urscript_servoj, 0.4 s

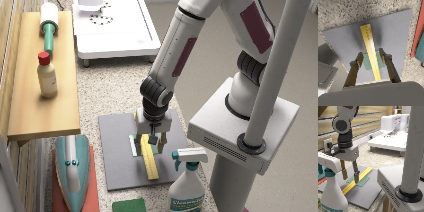R joints -64 29 130 -18 25 125, 217 316 808, 10 -10 -99, 71 71 0, 58. Camera -210 1021 1719, 37 -65 -66, -84 -55 6
servoj([-1.1101, 0.5063, 2.2611, -0.3087, 0.4370, 2.1823])
rq_move(152)

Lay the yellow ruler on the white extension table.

servoj([-1.1098, 0.5812, 2.2640, -0.3684, 0.3640, 2.2470])
